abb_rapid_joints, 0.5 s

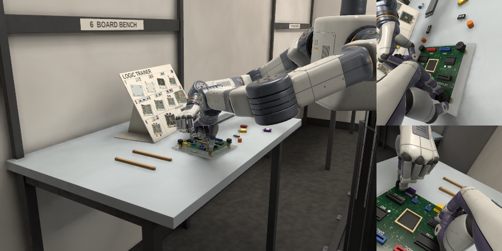R joints 36 51 -48 94 103 -49 -39, 523 -166 34, -7 37 -93, 54 80 28, 0, tips 21 44 80, 17 50 125, 6 43 75, -10 40 66, -22 39 60. L joints 73 25 -94 98 82 -45 -15, 467 -55 36, 0 0 -100, -8 100 0, 5, tips 15 -33 124, 16 -60 125, 7 -45 63, -10 -43 55, -22 -41 51. Torso joints 675. Base. Camera 573 1092 433, -3 -96 -27, -100 3 0
T_ROB_R: MoveAbsJ [36.4,51.4,-48.5,94.0,103.2,-49.0,-39.2], vmax, fine, tool0;
T_ROB_R: g_MoveTo 0.0;
T_ROB_R: Set_thumb [20.8,44.3,80.1];
T_ROB_R: Set_index [16.9,49.9,125.1];
T_ROB_R: Set_middle [5.8,43.2,74.5];
T_ROB_R: Set_ring [-10.0,39.9,65.9];
T_ROB_R: Set_little [-22.4,38.9,59.8];
T_ROB_L: MoveAbsJ [73.3,24.7,-93.9,97.7,82.2,-45.4,-14.8], vmax, fine, tool0;
T_ROB_L: g_MoveTo 4.8;
T_ROB_L: Set_thumb [14.6,-32.8,124.3];
T_ROB_L: Set_index [15.5,-60.1,125.3];
T_ROB_L: Set_middle [6.7,-45.0,62.8];
T_ROB_L: Set_ring [-9.8,-43.2,55.5];
T_ROB_L: Set_little [-21.6,-41.4,51.1];
Set_torso [675.4];
Set_base [0.0,0.0,0.0];

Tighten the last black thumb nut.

T_ROB_R: MoveAbsJ [36.1,50.6,-49.1,92.4,102.8,-49.3,-40.3], vmax, fine, tool0;
T_ROB_R: Set_thumb [21.6,44.2,80.7];
T_ROB_R: Set_index [14.8,57.9,126.1];
T_ROB_R: Set_middle [5.8,43.2,74.4];
T_ROB_R: Set_ring [-9.9,40.2,66.6];
T_ROB_R: Set_little [-22.3,39.2,59.8];
T_ROB_L: MoveAbsJ [72.2,22.2,-91.1,91.0,95.4,-51.6,-38.3], vmax, fine, tool0;
T_ROB_L: g_MoveTo 0.0;
T_ROB_L: Set_thumb [18.5,-64.0,110.5];
T_ROB_L: Set_index [21.4,-29.6,109.7];
T_ROB_L: Set_middle [6.6,-45.0,62.6];
T_ROB_L: Set_ring [-10.0,-43.5,55.2];
T_ROB_L: Set_little [-21.1,-40.9,51.2];
Set_torso [674.6];
Set_base [-0.1,0.0,0.0];
